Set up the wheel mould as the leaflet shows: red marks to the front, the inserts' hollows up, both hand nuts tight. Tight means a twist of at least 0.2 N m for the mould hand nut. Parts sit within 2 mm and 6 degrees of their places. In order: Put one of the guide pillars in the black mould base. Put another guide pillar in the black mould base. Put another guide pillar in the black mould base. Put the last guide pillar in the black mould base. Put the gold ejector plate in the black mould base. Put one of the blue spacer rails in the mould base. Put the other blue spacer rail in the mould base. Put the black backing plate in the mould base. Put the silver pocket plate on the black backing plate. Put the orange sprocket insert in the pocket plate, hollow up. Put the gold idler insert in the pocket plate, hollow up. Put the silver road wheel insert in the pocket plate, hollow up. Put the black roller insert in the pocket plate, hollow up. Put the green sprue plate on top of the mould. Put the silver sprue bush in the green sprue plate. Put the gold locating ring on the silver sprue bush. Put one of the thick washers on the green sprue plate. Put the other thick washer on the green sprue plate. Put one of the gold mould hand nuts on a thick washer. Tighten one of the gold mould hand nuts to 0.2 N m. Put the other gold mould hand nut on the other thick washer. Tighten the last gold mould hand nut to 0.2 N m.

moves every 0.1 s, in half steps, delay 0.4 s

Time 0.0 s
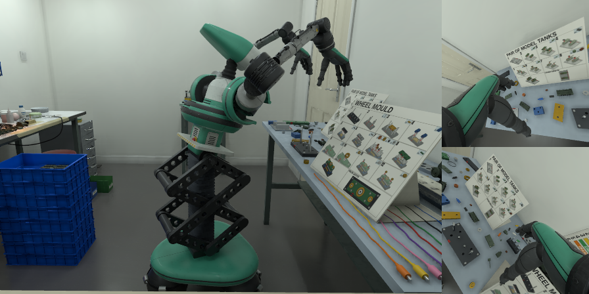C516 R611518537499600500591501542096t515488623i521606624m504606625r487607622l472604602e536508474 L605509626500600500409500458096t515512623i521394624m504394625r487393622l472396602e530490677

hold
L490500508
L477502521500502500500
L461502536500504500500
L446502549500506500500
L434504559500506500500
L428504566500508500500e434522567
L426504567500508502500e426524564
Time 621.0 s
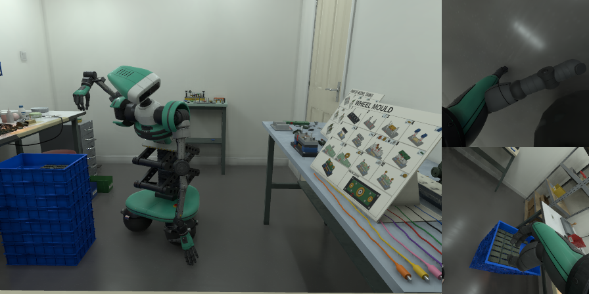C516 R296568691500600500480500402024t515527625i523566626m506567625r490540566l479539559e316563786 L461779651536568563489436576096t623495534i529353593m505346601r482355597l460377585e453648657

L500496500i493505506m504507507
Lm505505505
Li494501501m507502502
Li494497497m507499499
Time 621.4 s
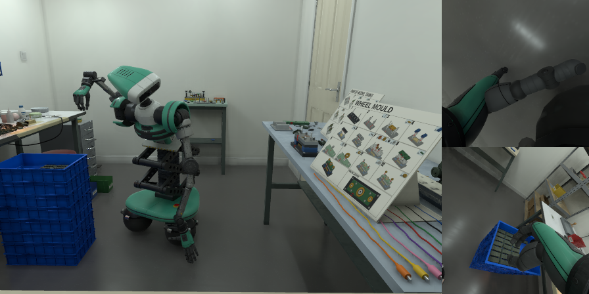C516 R296568691500600500480500402024t515527625i523566626m506567625r490540566l479539559e316563786 L461775651537569563489436576096t623495534i528357597m504348603r482355597l460377585e463646658

Li494497497m507496496
Li494497496m507494493
Li494498496m507493493
Lm507494493
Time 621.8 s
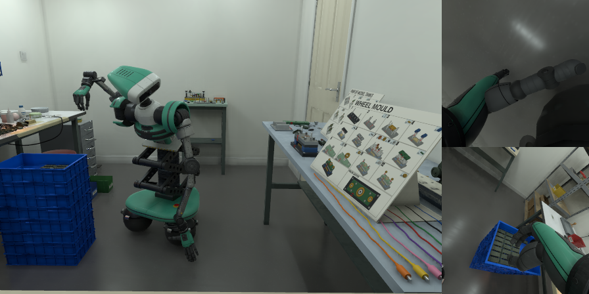C516 R296568691500600500480500402024t515527625i523566626m506567625r490540566l479539559e316563786 L461775651536568563489436576096t623495534i527360601m503354609r482355597l460377585e462646658

Lm507496495
Lm507499498
Lm507503503
Li495497496m506507507
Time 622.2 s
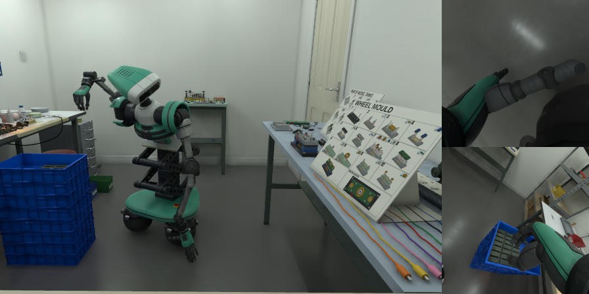C516 R296568691500600500480500402024t515527625i523566626m506567625r490540566l479539559e316563786 L461775651536568563489436576096t623495534i527357598m504347602r482355597l460377585e462646658

Li502497497m498506507
Li505498497m495503503
Li504498497m496500501
Li503500500m497499499
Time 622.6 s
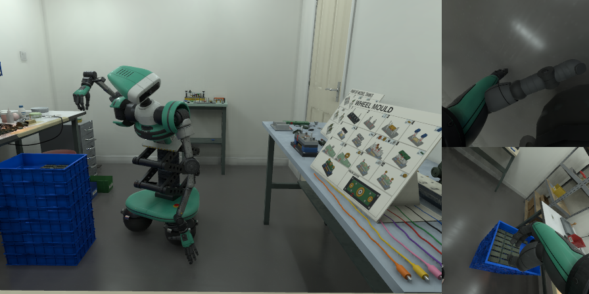C516 R296568691500600500480500402024t515527625i523566626m506567625r490540566l479539559e316563786 L461775651536568563489436576096t623495534i521357598m510346601r482355597l460377585e462646658

Li501501502
hold
Li500501500
Li500498497
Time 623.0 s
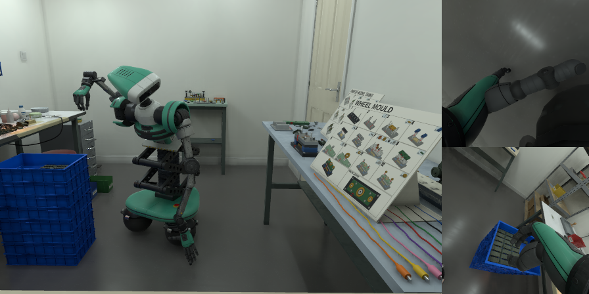C516 R296568691500600500480500402024t515527625i523566626m506567625r490540566l479539559e316563786 L461775651536568563489436576096t623495534i526355595m505350605r482355597l460377585e462646658

hold
Li501497497
hold
Li501498497
